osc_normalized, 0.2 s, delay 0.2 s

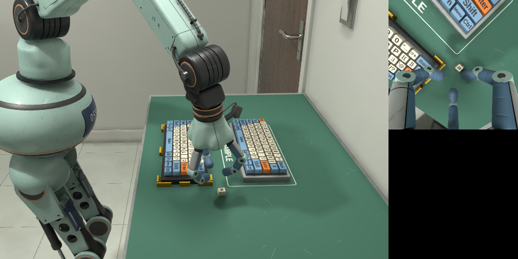R 448 -426 56, 10 11 -99, 27 -96 -8, 36, tips 0 -26 133, 22 13 132, -22 13 132. Base. Camera 380 -1203 540, 3 90 -43, 100 -3 0

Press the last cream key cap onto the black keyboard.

[0.014, -0.014, -0.033, -0.024, 0.072, -0.397, 0.48, 0.000, 0.000, 0.000, 0.000, 0.000, 0.000, 0.000, 0.000, 0.000, 0.000, 0.000, 0.000]
